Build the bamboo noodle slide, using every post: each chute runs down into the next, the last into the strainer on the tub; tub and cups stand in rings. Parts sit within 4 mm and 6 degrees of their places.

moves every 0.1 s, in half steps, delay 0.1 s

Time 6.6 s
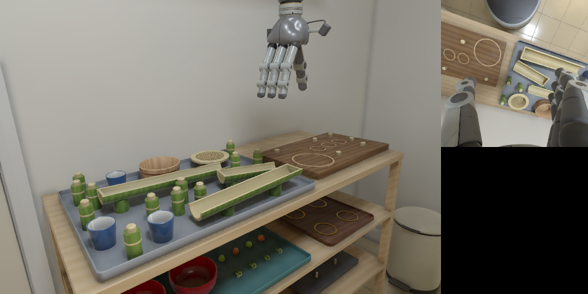C517 R549523450500600500437500422152t500408676i530590678m500590678r470590678e620400406

hold
B499500503
B498500511
B496500523
B493500534
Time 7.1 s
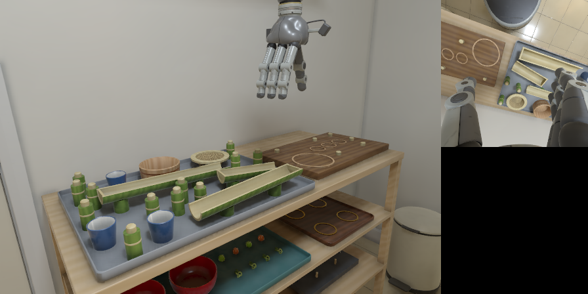C517 R548523445500600500440500420152t500408676i530590678m500590678r470590678e620400404

B490500543
R500498497 B489499552
B487499561
R497500497 B486499567
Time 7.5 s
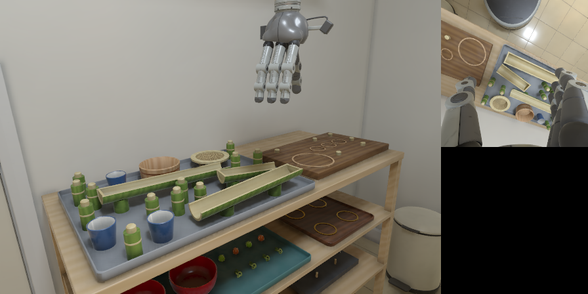C517 R542523423500600500453500412152t500408676i530590678m500590678r470590678e620400395

B485499571
B484499575
B484499577
B484499577
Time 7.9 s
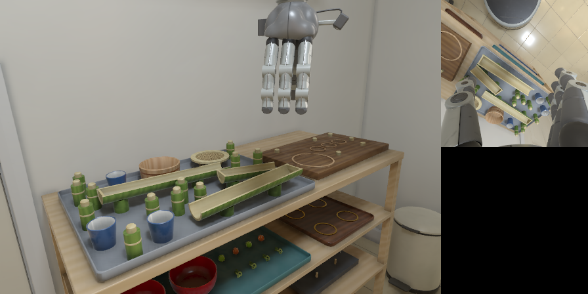C517 R539523391500600500474500403152t500408676i530590678m500590678r470590678e622400380

B484499575
B484499572
B486499568
B487499561
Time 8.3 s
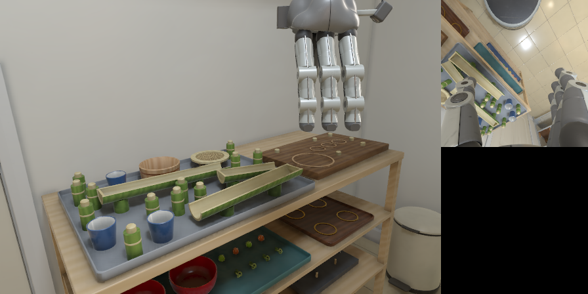C517 R543523362500600500494500400152t500408676i530590678m500590678r470590678e625400370

B489499553
B490499544
R500500503 B493499534
B495500524
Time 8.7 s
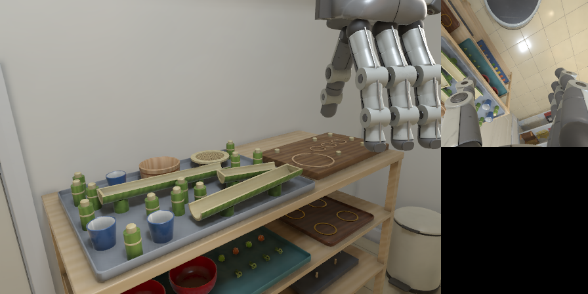C517 R551523340500600500510500401152t500408676i530590678m500590678r470590678e632400360

B497500514
R500500503 B501500506
B510500506
B522500512
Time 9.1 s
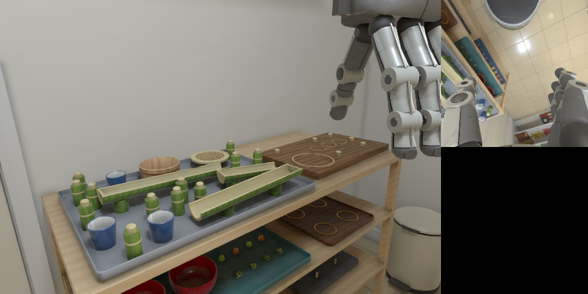C517 R551523337500600500513500401152t500408676i530590678m500590678r470590678e631400358

B534500521
B543501527
B551501533
B558502536
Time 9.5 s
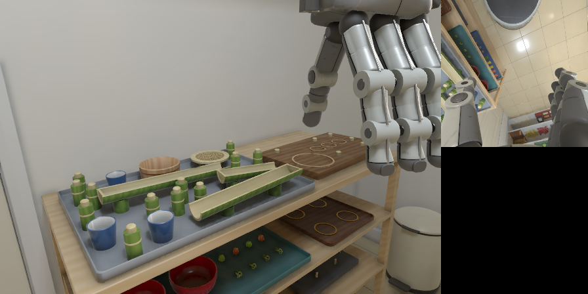C517 R536523323500600500521500402152t500408676i530590678m500590678r470590678e614400351

B562502538
B564502537
R502500499 B563502537
B560502536
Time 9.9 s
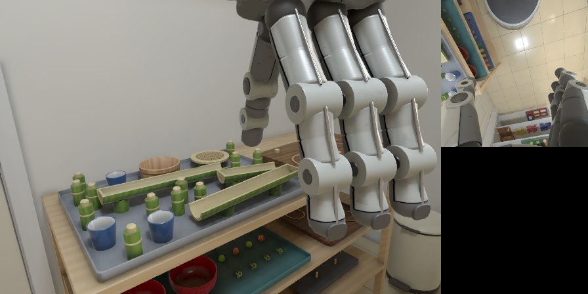C517 R514523301500600500532500405152t500408676i530590678m500590678r470590678e589400338

B554502533
B546501528
R501498502 B537501521
B527501516
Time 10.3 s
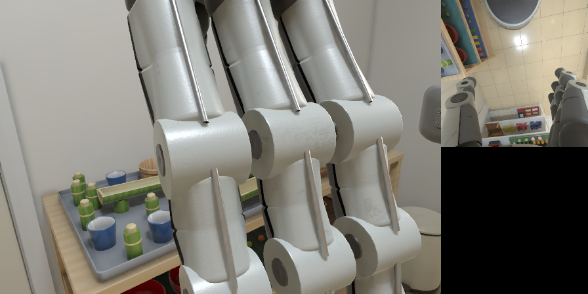C517 R500523282500600500540500409152t500408676i530590678m500590678r470590678e571400326

B515500509
R503498503 B505500499
B501500490
B501500478
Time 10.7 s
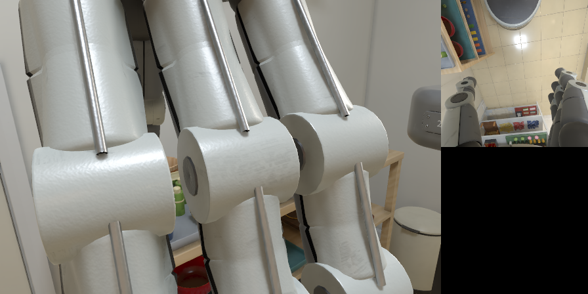C517 R497523280500600500541500409152t500408676i530590678m500590678r470590678e567400324

R497502500 B503500467
R496502501 B505500457
B506500448
R500500503 B507500439
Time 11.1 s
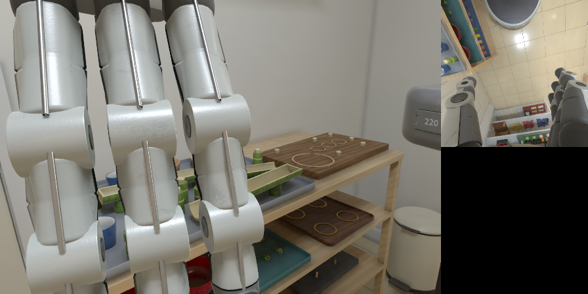C517 R487523295500600500529500404152t500408676i530590678m500590678r470590678e563400330

B508500432
B508500428
B509500425
B509500423
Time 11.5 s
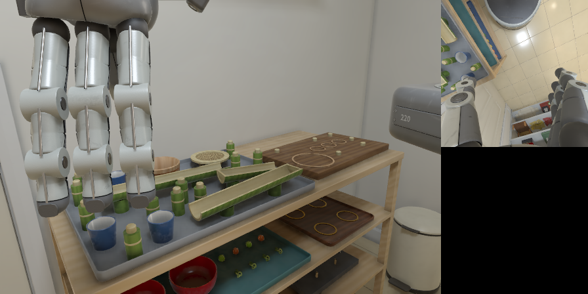C517 R476523323500600500508500400152t500408676i530590678m500590678r470590678e557400341

R498500501 B509500423
B509500425
B508500430
B507500435
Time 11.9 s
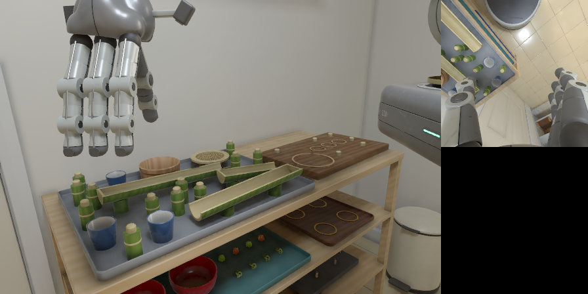C517 R470523355500600500485500401152t500408676i530590678m500590678r470590678e553400353

B507500442
R502498499 B506500450
B505500460
B504500471
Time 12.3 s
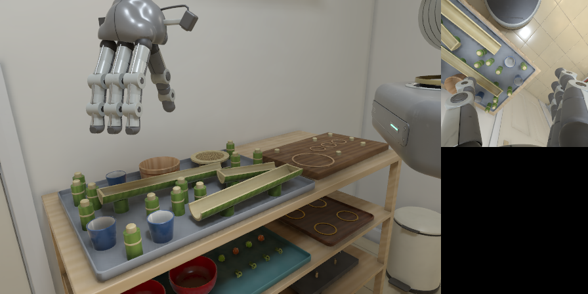C517 R471523377500600500470500405152t500408676i530590678m500590678r470590678e553400362

R500500497 B502500483
R499500496
hold
hold
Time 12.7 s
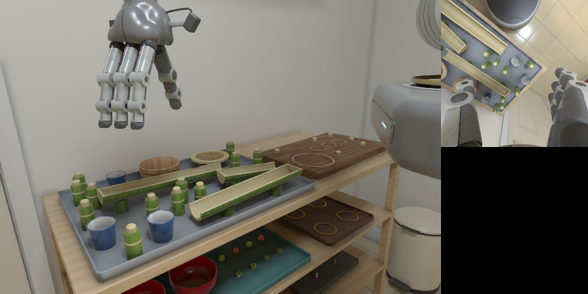C517 R472523380500600500467500406152t500408676i530590678m500590678r470590678e553400363

hold
hold
hold
Ri500501500r500501500
Ri500507497r500507497
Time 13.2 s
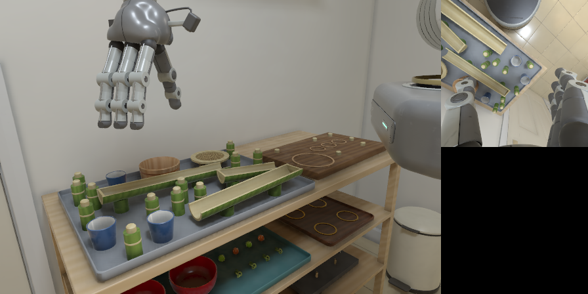C517 R471523380500600500467500406152t500408676i530591678m500590678r470591678e553400363

Ri500517491r500517491
Ri500522487r500522487
Ri500517490r500517490
Ri500515489r500515489
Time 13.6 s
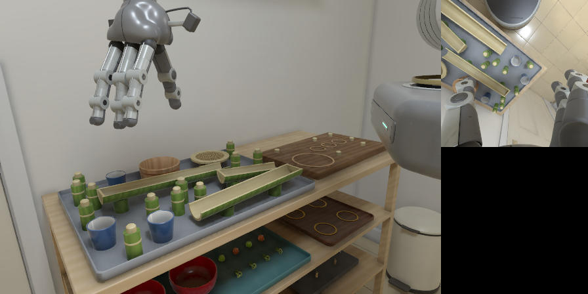C517 R471523380500600500467500406152t500407676i530612667m500590678r470612667e553400363

Ri500511492r500511492
Ri500509493r500509493
Ri500506496r500506496
R500506500
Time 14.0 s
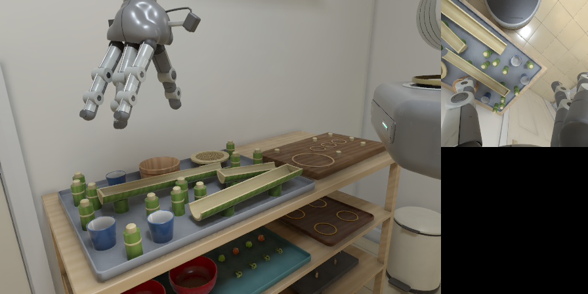C517 R471523380500600500467500406152t500407676i530624657m500590678r470624657e553400363

R500532500
R500564500t500505500m500495500
R500590500t500512500m500488500
R496602498t500511500m500489500
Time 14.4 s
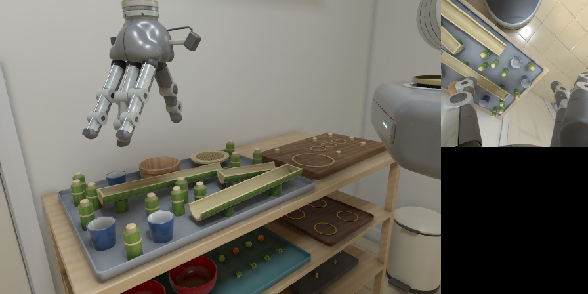C517 R471536380501600500467500406147t500413677i530623659m500584679r470623659e546404366

R487606498501504504500t500510499m500490499
R474600494501508507500t500508499m500490499
R449582486503514513500t500507500m500489500
R425560480506522519500t500506500m500488500
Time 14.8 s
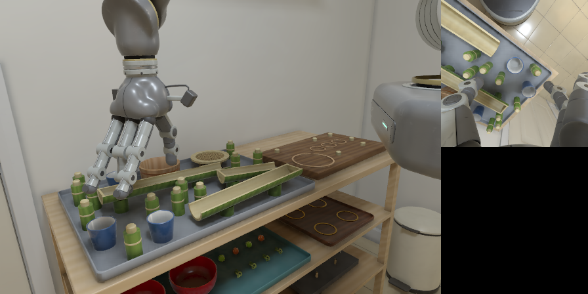C517 R465557379496600501461499408121t500425676i530623659m500570678r470623659e531413368

R408532476506526522500t500507500m500488500
R407514475507528520500t500507500m500488500
R426514482507522518500t500508499m500488500
R450520485506514513500t500508499m500488500
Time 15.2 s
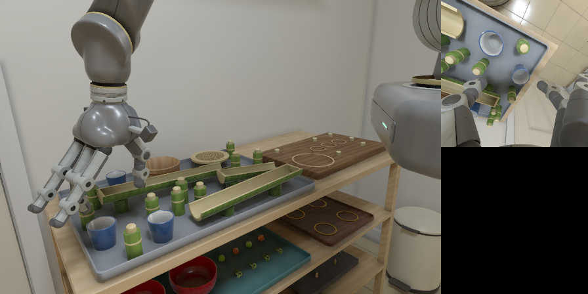C517 R446563374484598508444497417099t500432676i530623659m500555678r470623659e521420360

R475512495t500509500m500495500
R492502499t500509500m500495500
Rt500510500m500496500
Rt500510500
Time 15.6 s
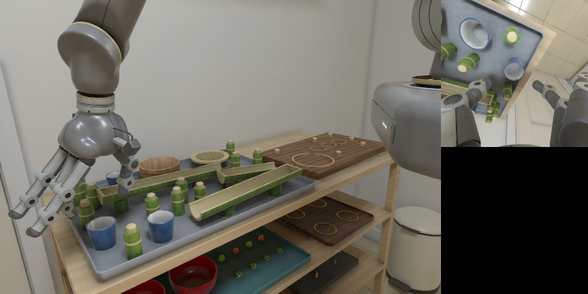C517 R443565373482598509442497419081t500442676i530623659m500547678r470623659e519422357

Rt500510500
Rt500502500m500494500
Rt500501500m500499500
Rt500503500m500496500
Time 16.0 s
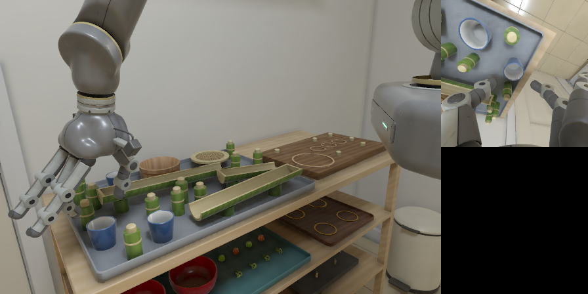C517 R443565373481598509442497419070t500449676i530623659m500543678r470623659e519422357

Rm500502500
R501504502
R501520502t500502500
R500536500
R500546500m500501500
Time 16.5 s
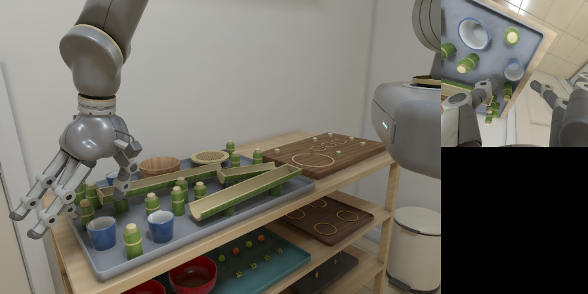C517 R443568373482598509442497419068t500452676i530623659m500544678r470623659e517425358

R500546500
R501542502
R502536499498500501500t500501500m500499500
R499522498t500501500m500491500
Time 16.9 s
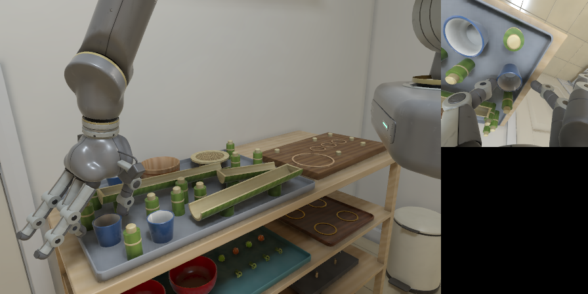C517 R443578374482598510442497419069t500452676i530623659m500545678r470623659e512430358

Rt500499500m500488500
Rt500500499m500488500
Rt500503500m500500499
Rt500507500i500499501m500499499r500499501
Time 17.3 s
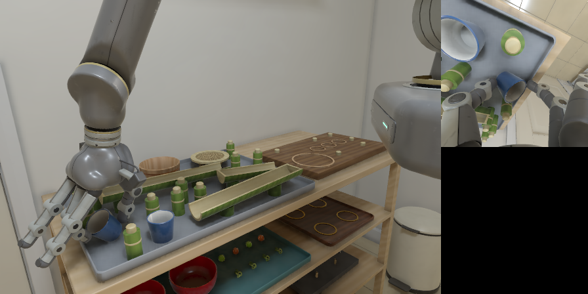C517 R443579373481598509442496419059t500451676i530623659m500534678r470623659e512431358

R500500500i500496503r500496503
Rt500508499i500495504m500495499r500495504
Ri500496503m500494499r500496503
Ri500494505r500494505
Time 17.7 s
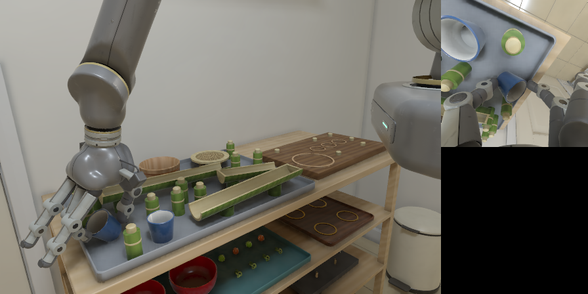C517 R443579374481598509442496419057t500455676i530618662m500535678r470618662e512431358

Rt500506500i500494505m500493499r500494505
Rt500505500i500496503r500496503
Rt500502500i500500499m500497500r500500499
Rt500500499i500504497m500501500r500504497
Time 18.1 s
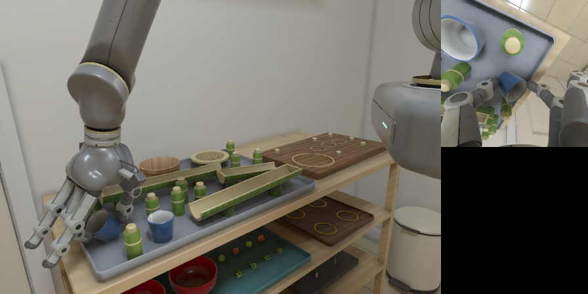C517 R443579373481598509442496419057t500455676i530611668m500535678r470611668e512430358

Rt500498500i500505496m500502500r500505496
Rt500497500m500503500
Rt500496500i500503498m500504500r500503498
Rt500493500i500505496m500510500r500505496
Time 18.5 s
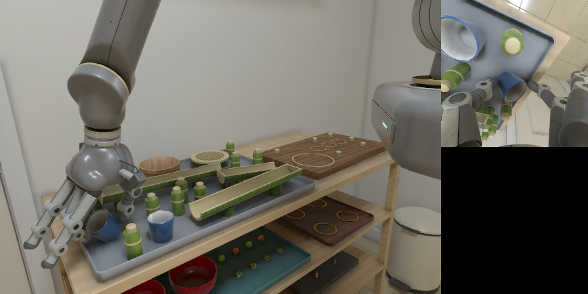C517 R443579373481598509442496419063t500452676i530616665m500538678r470616664e512431358

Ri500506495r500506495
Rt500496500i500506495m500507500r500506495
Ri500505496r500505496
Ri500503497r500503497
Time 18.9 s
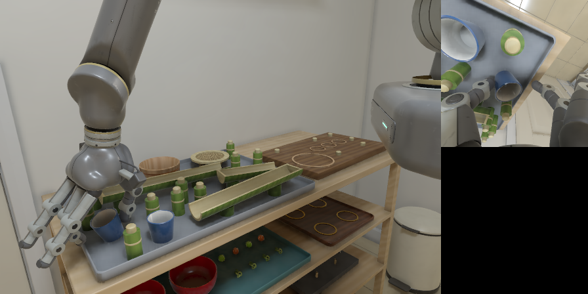C517 R443579373481598509442496419077t500447676i530623658m500547678r470623658e512431358

R500486500
R500464500i500502498r500502498
R500450500i500503497r500503497
R500452500
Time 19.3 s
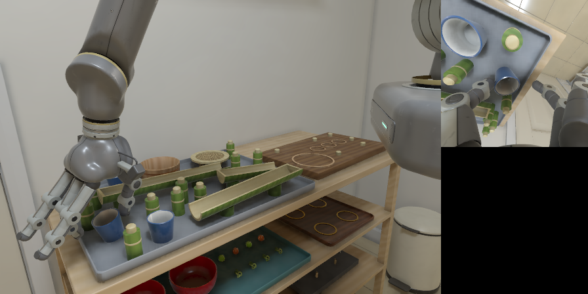C517 R443572373481598509442496419078t500446676i530621660m500548678r470621660e516426358

R500468500i500505496r500505496
R500486500500500500500t500502500
Rt500503500i500503497r500503497
hold
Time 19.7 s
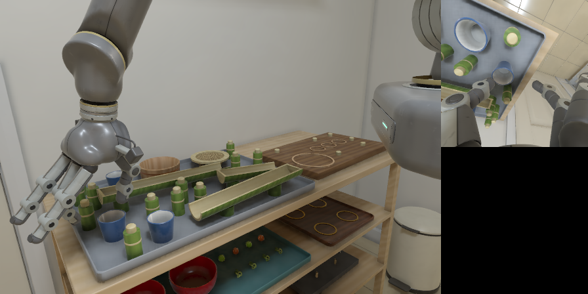C517 R443568373481598509442496419076t500448676i530625657m500548678r470625657e518424358

hold
R505496509
R510490523m500499500
R512486529t500502500m500498500e511490509
R512488529t500505500i500497503m500493500r500497503
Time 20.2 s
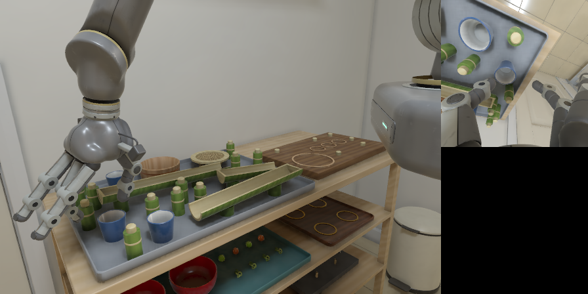C517 R444567377481598509442496419075t500449676i530624657m500547678r470625657e520422360

R509492519t500501500i500501500m500498500r500500501
Rt500505500i500498502m500494500r500498502
Rt500501500i500501499m500501500r500501499
Rt500501500m500502500
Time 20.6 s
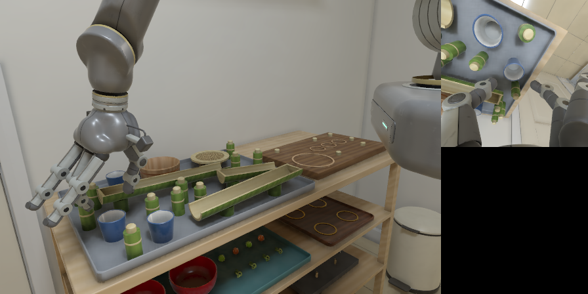C517 R446565380481598509442496419066t500452676i530623658m500542678r470623659e521421361

hold
R500512500r500502498
R500528500
R500542500
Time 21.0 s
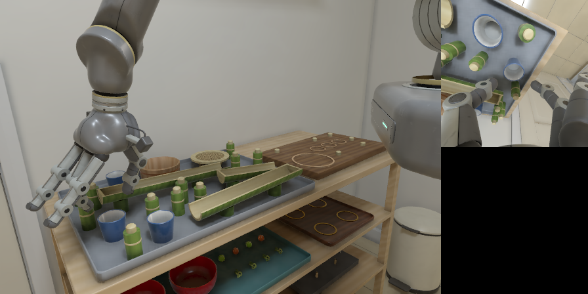C517 R446567380481598509442496419068t500453676i530623658m500545678r470623659e519423361

R500546500
R500544500r500503497
R500538500
R500526500
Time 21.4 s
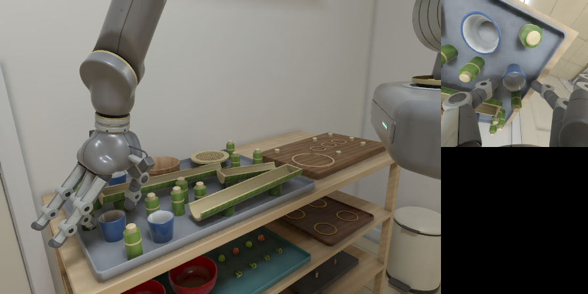C517 R446577380481598509442496419068t500453676i530623658m500545678r470623659e514429362

R500510500
hold
Rt500501500m500499500r500502498
Rt500509500m500491500
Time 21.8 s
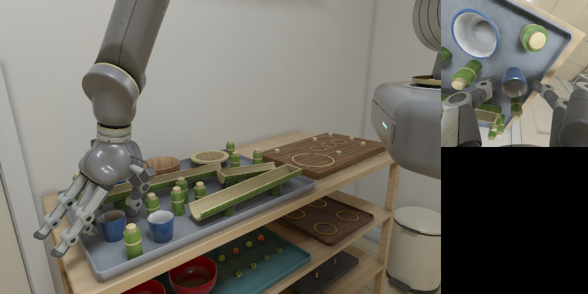C517 R446579380481598509442496419068t500453676i530623658m500545678r470622659e513430362

Rt500512500m500488500
Rt500512500m500488500r500503497
Rt500502500i500501499m500498500r500503497
Rt500503499i500499501m500494499r500501499
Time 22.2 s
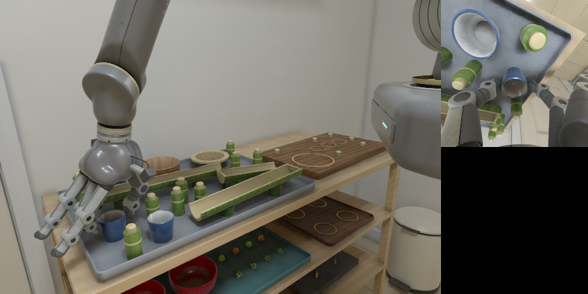C517 R446579380481598509442496419050t500462676i530623659m500536678r470621661e513430362

Rt500506498i500495504m500489497r500497502
Rt500507498i500492507m500488497r500494505
Rt500508498i500492506m500488497r500493505
Rt500508499i500492506r500495503
Ri500492505r500496503
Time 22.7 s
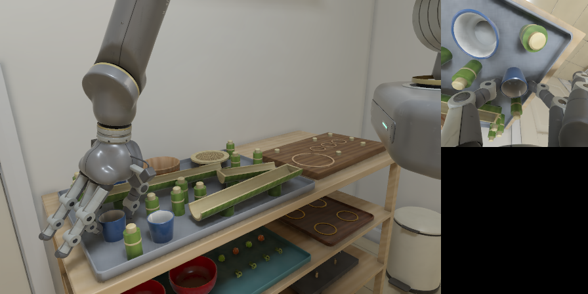C517 R446579380481598509442496419048t500463675i530614666m500534678r470612667e513430362

Ri500492505r500493504
R500480500i500492505r500493504
R500452500i500492505r500496502
R507426505r500495502
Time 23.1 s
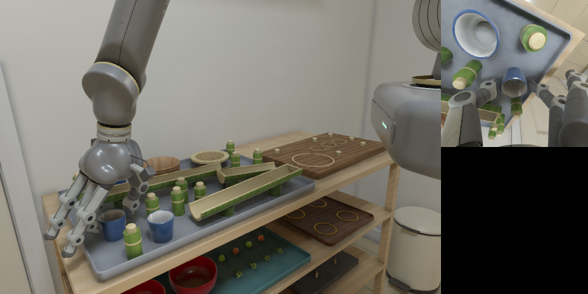C517 R446576380481598509442496419048t500463676i530605672m500534678r470604672e516427362

R517408514r500495503
R536418532502502499500r500494503
R559446550502504499500
R575474562499504498500
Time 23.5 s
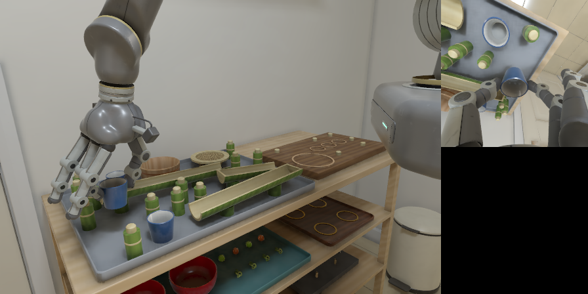C517 R451559385481598510441497419048t500463676i530600675m500534678r470599675e529415364

R581490570499504498500r500497501
R584498570499504498500
R585500567499506498500
R582500567
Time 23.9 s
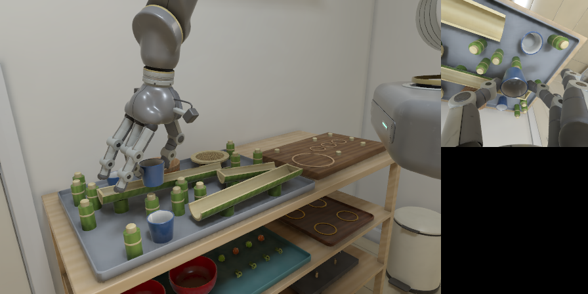C517 R470557400481598510439496421048t500463676i530600675m500534678r470595676e539409373

R583500568502504499500
R583500568502506499500
R582500567
R583500568499504498500
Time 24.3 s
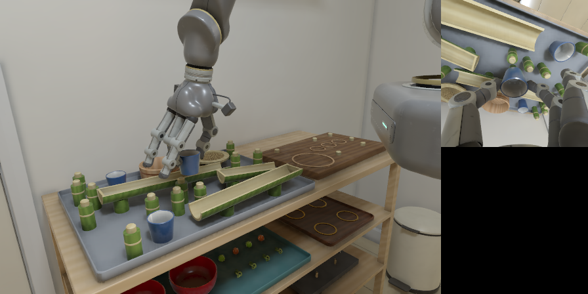C517 R486557413482598511436496423048t500463676i530600675m500534678r470595676e547407379

R583500568499506498500
R583500568500506500500
R582500567502504499500
R582500567500504497500
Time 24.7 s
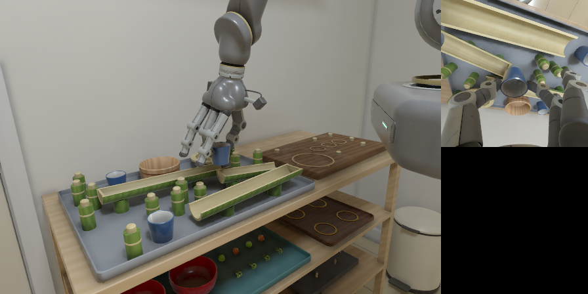C517 R506557430482598511433496426048t500463676i530600675m500534678r470595676e560405390

R583500568499506498500
R583500568500506500500
R583500568500504500500
R583500568500504500500e546506526
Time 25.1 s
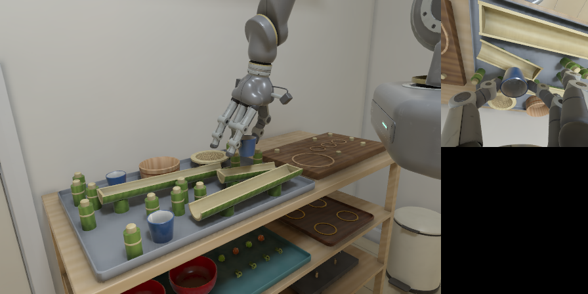C517 R525557445483598511431497428048t500463676i530600675m500534678r470595676e572406398

R583498568502504499500e542508524
R582498567502506499500e546508526
R582500567500506500500e548512528
R583500568500504500500e545514527
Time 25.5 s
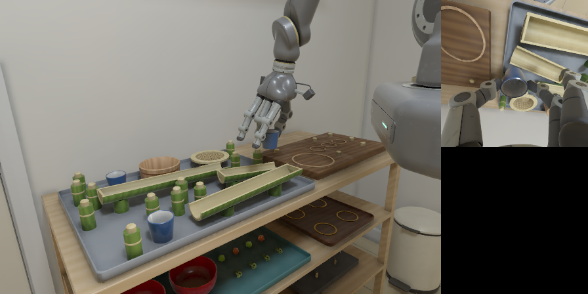C517 R543557461484598512428497431048t500463676i530600675m500534678r470595676e583408404

R583500568502504499500
R582500567502506499500
R582500567500506500500
R583500568500504500500
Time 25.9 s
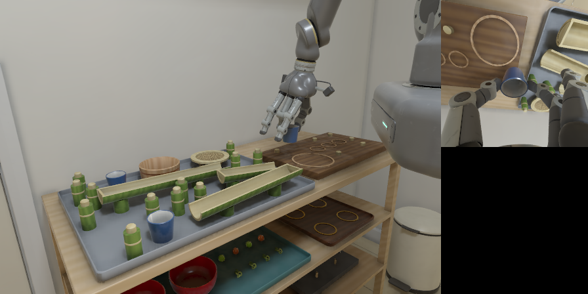C517 R561557476484598513426497433048t500463676i530600675m500534678r470595676e593412410

R583498568502504499500
R583498568502506499500
R582500567
R583500568500504500500
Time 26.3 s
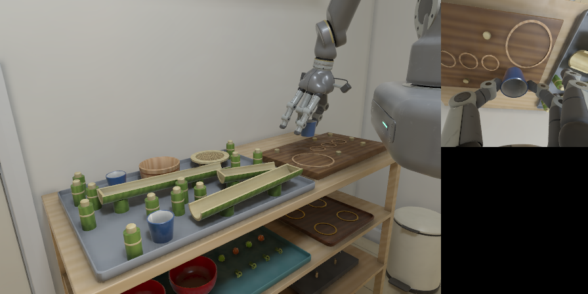C517 R580557491485598513424497436048t500463676i530600675m500534678r470595676e603418416

R583500568502506499500
R583500568502506499500
R580498568
R580506565502504499500
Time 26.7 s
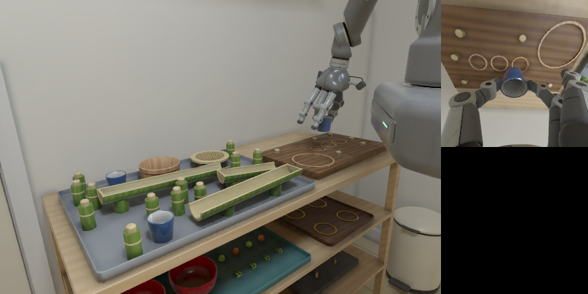C517 R598557506486598513421497438048t500463676i530600675m500534678r470595676e611426422

R578516562502506499500
R560530548
R540546534
R521552519502502499500
